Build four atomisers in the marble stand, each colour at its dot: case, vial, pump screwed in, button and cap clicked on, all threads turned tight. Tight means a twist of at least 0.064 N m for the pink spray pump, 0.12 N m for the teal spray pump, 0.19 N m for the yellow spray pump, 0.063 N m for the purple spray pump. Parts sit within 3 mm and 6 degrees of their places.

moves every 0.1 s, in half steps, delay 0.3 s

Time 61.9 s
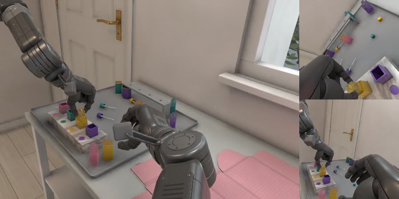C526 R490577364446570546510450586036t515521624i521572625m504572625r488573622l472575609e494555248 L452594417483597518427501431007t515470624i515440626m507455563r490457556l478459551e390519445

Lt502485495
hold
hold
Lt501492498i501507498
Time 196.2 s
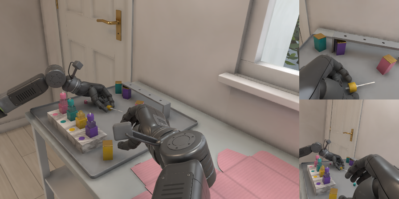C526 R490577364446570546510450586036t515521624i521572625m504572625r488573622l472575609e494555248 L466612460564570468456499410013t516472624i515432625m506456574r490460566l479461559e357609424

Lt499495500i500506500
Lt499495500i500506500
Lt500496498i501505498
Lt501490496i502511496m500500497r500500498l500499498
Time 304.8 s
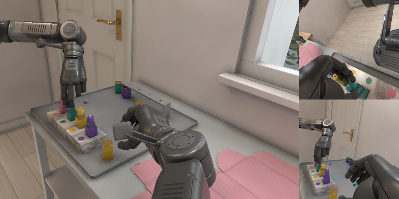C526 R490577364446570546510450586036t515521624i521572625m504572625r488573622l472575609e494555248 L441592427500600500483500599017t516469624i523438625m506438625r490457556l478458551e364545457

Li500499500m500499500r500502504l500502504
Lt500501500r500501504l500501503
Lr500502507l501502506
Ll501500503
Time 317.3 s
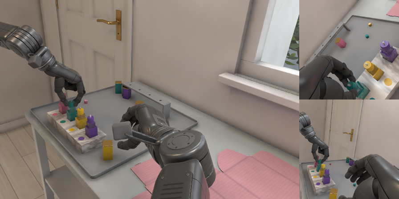C526 R490577364446570547510450586036t515521624i521572625m504572625r488573622l472575609e494555248 L441592428499600500405499468010t516465624i524439625m505440624r490460559l479460554e350542458

L500500500498594499500t499488496i498506498r499499499l500499499
L500500500498596499500t499489496e532532502
L498500499500604500500m500504498r500499499
L498500499500612500500r500499499
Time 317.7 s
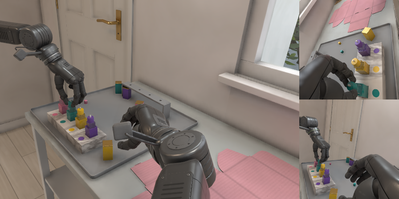C526 R490577365446570546510450586036t515521624i521572625m504572625r488573622l472575609e494555248 L441592428500600500405499531011t516466624i524440625m506440625r490459557l478459551e344543458

L498498499500612500500t500485495i499508497m500506497
L499498498499598498500t500488496i499506498m500505498
L498498499500564500500t500497499i500502500m500501500
L498498499500532500500t500501500i500499500m500499500
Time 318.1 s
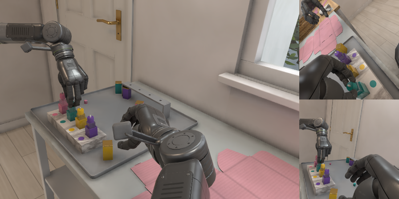C526 R490577365446570546510450586036t515521624i521572625m504572625r488573622l472575609e494555248 L441592428499600500446500584012t515466624i523439625m506440624r490458556l478458551e353548458

L496498499500508500500t500501500i500498500m500498500
L498498501500488500500t500502500i500498500m500498500
L498500501502454499500t500502500i500497500m500497500
L498500501502422499500t500503500
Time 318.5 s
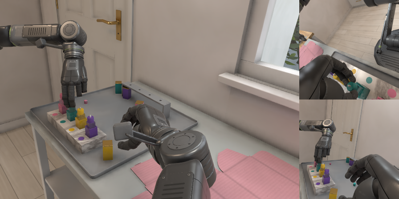C526 R490577364446570546510450586036t515521624i521572625m504572625r488573622l472575609e494555248 L441592428500600499482500598014t516468624i524439625m506439625r490457556l478458551e364550457

L496498499502398499500t500502500m500498500e415486506
L496496499500390500500
L498496499499392498500t500501500i500499500m500499500r500502503l500501501
L499498498499398498500r500502506l501502505
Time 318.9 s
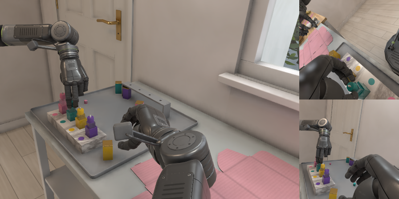C526 R490577364446570547510450586036t515521624i521572625m504572625r488573622l472575609e494555248 L441592428500600500450499586020t516471624i524436625m506436625r490457556l478458551e358550457

L499498498499406498500t500501500i500499500m500499500r500501505l500501504
L498498499498406499500r500500503l501502503
L498498501499406498500i500499500r500500502l501502503
L498498501500400500500r500500502
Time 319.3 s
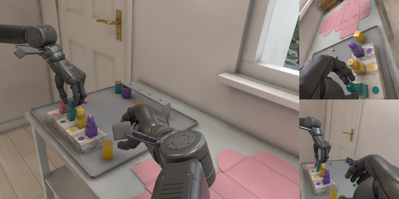C526 R490577364446570547510450586036t515521624i521572625m504572625r488573622l472575609e494555248 L441592428500600501406499534022t515472624i524435625m506434625r490459560l478460554e345547458

L500498500500396500500r500500502l500500502
L500496500500388500500r500500502
L500496500502384499500r500500503l500499502e612500495
L500496500502386499500t500497500i500504500m500504500
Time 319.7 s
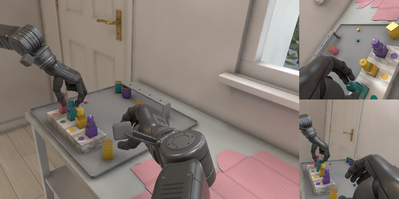C526 R490577365446570546510450586036t515521624i521572625m504572625r488573622l472575609e494555248 L441593428500600500402500480023t515472624i524434625m506434625r490459563l479462557e345546458

L500498500501394502500e612484485
L498500501501422502500t500497500i500504500m500504500e585474484
L498498501502456501500t499497500i500504500m500503500e551470489
L496498501501482502500
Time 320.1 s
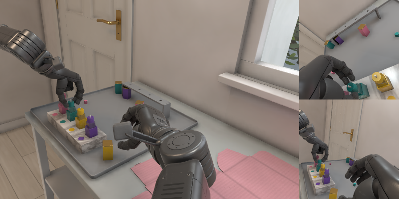C526 R490577364446570546510450586036t515521624i521572625m504572625r488573622l472575609e494555248 L441592428501600500448500414020t515471624i524436625m506436625r490459566l479461560e363547457

Lt500495499m500502499r500500499l500500499
Lt502488496i499504498m499505497r500500497l500500497
Lt502485495i499506498m499507497l501500497
L498498499t502484494i498507497m500508497r500500497
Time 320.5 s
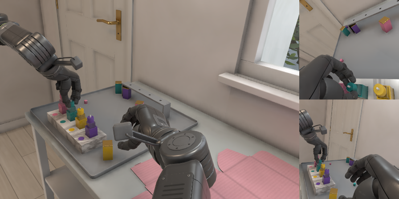C526 R490577364446570546510450586036t515521624i521572625m504572625r488573622l472575609e494555248 L441592428501600500474500403015t515469624i524440625m506439625r490459566l479461560e375543455

Lt501485495r500500497l501499498
Lt501484495i498509497m500509497r500500497l501499498
Lr500500497l500500498
L498498501500502500500r500500497l500500498e498490501
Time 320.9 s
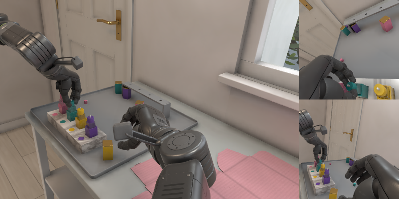C526 R490577364446570547510450586036t515521624i521572625m504572625r488573622l472575609e494555248 L441592428500600500474500403011t516466623i523440625m506439625r490459563l479461557e375543455

L498498501500508500500e496482499
L498498501500532500500t501486495i499507498m500507497r500499497l500499498e469470506
L496498501500564500500t501487496l500499498
L496498501500594500500i499506498
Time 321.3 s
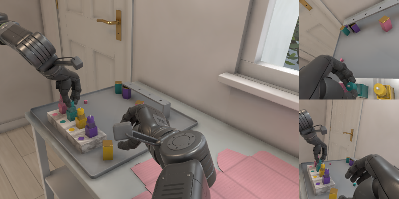C526 R490577364446570547510450586036t515521624i521572625m504572625r488573622l472575609e494555248 L441592428500600500474500404011t516466624i523440625m506440625r490460559l479460554e375542455

L496500501499610498500t500486495i499507497r499499499l500499499
L496498501499614498500t500484494i499508497m499508496
L496498501499612498500t500483494r500499499
L498498501499606498500t500482493i499509497m499509496r500499499
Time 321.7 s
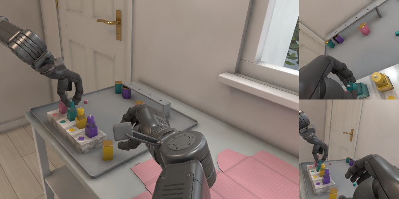C526 R490577364446570547510450586036t515521624i521572625m504572625r488573622l472575609e494555248 L441592428499600500435500424012t516467624i523440625m507440625r490459557l478459552e364539457

L500498500498598499500t500480493i498510497
L500498500498592499500m500510496
L498498501499590498500t499481493
L498498501499590498500t499483493m500509496
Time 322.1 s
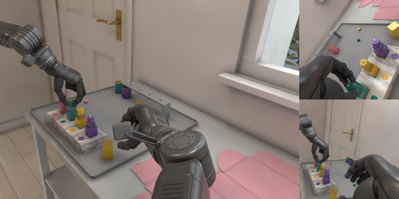C526 R490577364446570547510450586036t515521624i521572625m504572625r488573622l472575609e494555248 L441592428499600500401499486010t516466623i524440625m505440624r490457556l478458551e346541458

L500498500500592500500t498485495i499508497m500508497e534532503
L500498500500602500500t498487495i499507497m500507497
L498500499500612500500t498490497i499505498m501505498
L498498499499610498500t498489496m501506497
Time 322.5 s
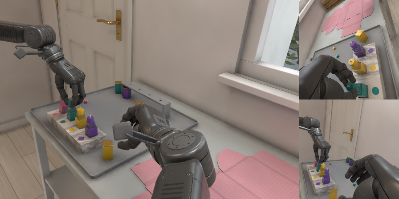C526 R490577365446570546510450586036t515521624i521572625m504572625r488573622l472575609e494555248 L441592428500600500410500544010t516466624i523440625m505440625r490457556l478458551e344542458

L498498499498600501500t499490497m500505498
L498498499500568500500t500496499i500502499m499502499
L499498498500536500500t501500500i500499500m499500500
L498498499502508499500t500501500i500499500m500499500
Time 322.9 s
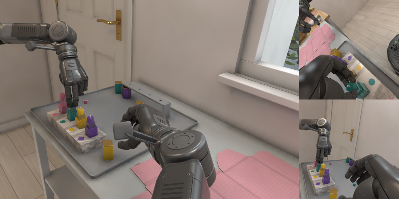C526 R490577365446570546510450586036t515521624i521572625m504572625r488573622l472575609e494555248 L441592428500600500460500592012t515467624i523440625m506440625r490457556l478458551e356548458

L498498499500490500500t500501500i500498500m500498500
L496498501500458500500t499502500i500498500m500497500
L496500501500426500500t499503500i500497500m500496500e438492506
L496500501502402499500i500498500
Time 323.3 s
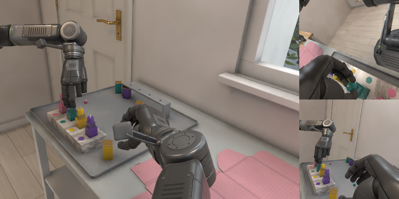C526 R490577364446570546510450586036t515521624i521572625m504572625r488573622l472575609e494555248 L441592428500600500481500598015t516468624i524439625m505439625r490457556l478458551e364550457

L498498501502392499500m500499500
L498496499499394498500i500499500m500499500r500502503l500500502
L498496499499400498500t500501500i500498500m501499500r500502506l500501504e450476497
L499498498499406498500r500502506l501503504
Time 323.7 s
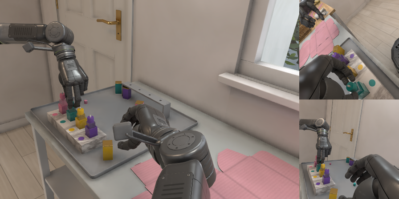C526 R490577364446570546510450586036t515521624i521572625m504572625r488573622l472575609e494555248 L441593428499600501437499577021t515471624i524436625m505435625r490457556l478458551e354548458

L499496498499406498500r500500502l501502505
L499498498498406499500t500501500r500500502l500500503
L498496501500402500500i500500501r500500502l500500503
L500498500500396500500r500501503
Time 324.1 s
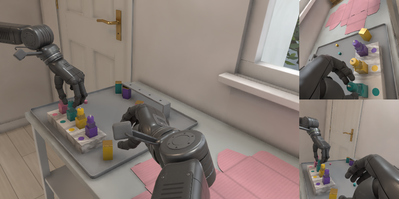C526 R490577364446570547510450586036t515521624i521572625m504572625r488573622l472575609e494555248 L441593428500600501403500523023t515472624i524434625m506434625r490460562l478461555e344544458

L500498500500390500500r500500502
L500498500500384500500r500500502
L500498500502384499500t500496501i500506500m500504501
L500498500502392501500e618496483
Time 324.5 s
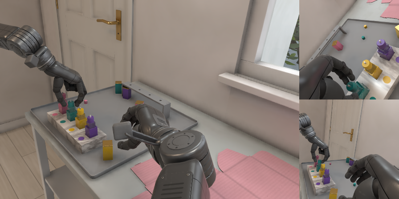C526 R490577365446570546510450586036t515521624i521572625m504572625r488573622l472575609e494555248 L441593428500600500409500459024t515473624i524434626m506434625r490460564l478461559e348544458

L498498501502416501500t500495500m500505500
L496496501501448502500t500496499i500503499m500503499
L496498499t501490497i499506498m500505498r500499498l501500499
L496498501501498502500t501486496i499508498m500507497r500500497l501500497
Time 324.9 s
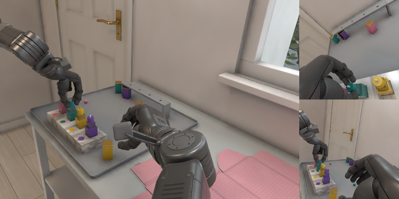C526 R490577364446570546510450586036t515521624i521572625m504572625r488573622l472575609e494555248 L441593428501600500459500409016t515470625i524439626m506437626r490460566l478461559e368545456

L496500501501526502500t501485495m499507497r500500497e479490506
L498500501500558500500m499507497r500500497l501500497
L498498499500588500500t501489497r500500497
L496498499500608500500t500491498i498505498m500506498r500500497l500500498e388496515
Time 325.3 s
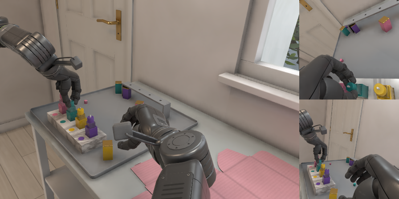C526 R490577364446570546510450586036t515521624i521572625m504572625r488573622l472575609e494555248 L441592428500600500473500404012t515467624i524441625m507439625r490460564l479461558e374545455

L496498501500616500500t500492498m500504498r500500497l500500498
L496498501498616499500t500493498i499503499m500503499l500500498
L498498501498612499500t500496498i500502499m501501499r500499498l500499499
L498498501499602498500t499496499r500498499e445496496
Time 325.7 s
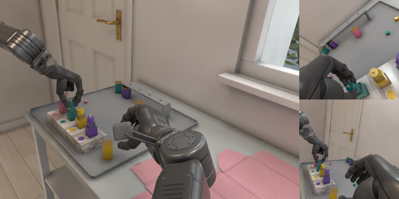C526 R490577364446570547510450586036t515521624i521572625m504572625r488573622l472575609e494555248 L441593428499600500424500435012t516467624i524441625m506440625r490460560l479461554e360544458

L498498501499596498500m500502499r499498500
L498496501499594498500t499491498i499504499m500504499
L500498500498592499500t500485495i499507498m499507498l500499500
L501498502498596499500t500486496r500499499l500499499e532536502
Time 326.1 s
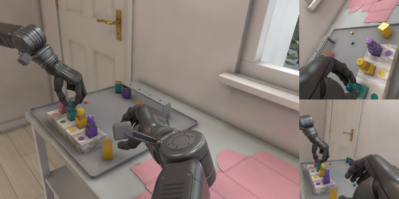C526 R490577365446570547510450586036t515521624i521572625m504572625r488573622l472575609e494555248 L441593428499600501400499501013t516468624i524441625m507439625r490459558l479460553e345544458

L500498500498606499500t500488496r500499498
L498498499499612498500t499490497i499505498m500505498l500499499
L498498499499610498500t499492498i499504499m501504499
L499498498500598500500t499495498i499503499m500502499
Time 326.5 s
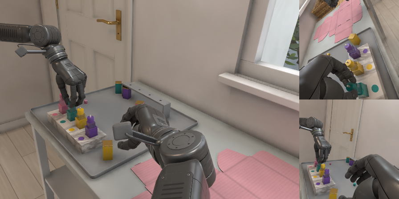C526 R490577364446570546510450586036t515521624i521572625m504572625r488573622l472575609e494555248 L441593428499600500414499552011t516467624i524441625m506439625r490458558l478459553e346546458

L499498498500564500500t500498500i500501500m500501500
L498498499502532499500t501500500i500499500m499500500l500501500
L496498501502506499500t500501500m500499500
L498498501502488499500i500498500m500498500
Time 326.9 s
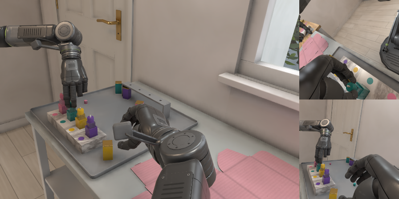C526 R490577365446570546510450586036t515521624i521572625m504572625r488573622l472575609e494555248 L441593428500600499474501597012t516468624i524441625m506439625r490457557l478458552e360551457

L498498501500456500500t499502500i500498500m500497500
L498498501500422500500t499504500i500494500m500496500r500501502l501500501
L496498501500396500500r500501504l501501504e415486506
L496498501500388500500l501501503
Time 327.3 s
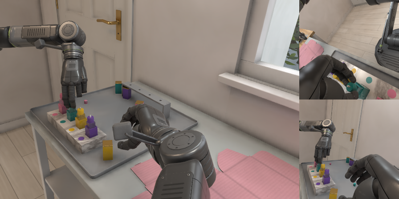C526 R490577364446570547510450586036t515521624i521572625m504572625r488573622l472575609e494555248 L441593428500600500476500597016t516469625i524439625m506438626r490457557l478459552e364551457

L498498499499390498500m501499500r500503504l501502503
L499496498499398498500r500502504l501502503
L499498498499402498500
L498498499500404500500r500500502
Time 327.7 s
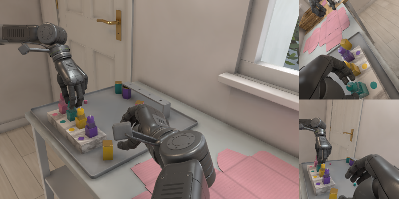C526 R490577364446570546510450586036t515521624i521572625m504572625r488573622l472575609e494555248 L441593428499600500422499562024t515473625i524434625m506434626r490458560l478460555e350549458

L498498499500402500500r500500502l500500501
L499498498500398500500
L500496500500390500500l500499501
L500498500500384500500r500499501
